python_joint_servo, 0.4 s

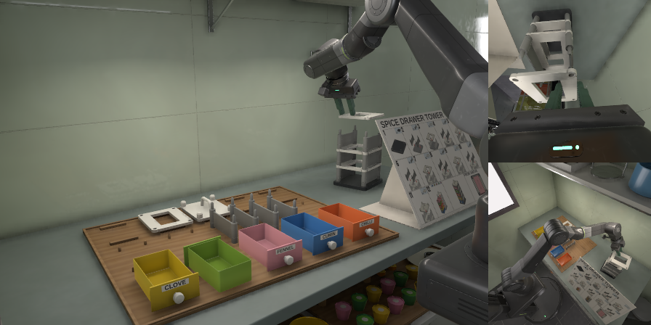R joints 17 59 45 -31 64 72, 728 -373 253, 11 -52 -85, 98 21 0, 29. Torso joints 515. Base. Camera -141 702 410, 79 -57 -24, -59 -80 -3
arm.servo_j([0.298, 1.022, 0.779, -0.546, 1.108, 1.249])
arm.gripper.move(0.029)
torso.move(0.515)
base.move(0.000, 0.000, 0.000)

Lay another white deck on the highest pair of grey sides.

arm.servo_j([0.309, 1.048, 0.773, -0.553, 1.094, 1.266])
arm.gripper.move(0.000)
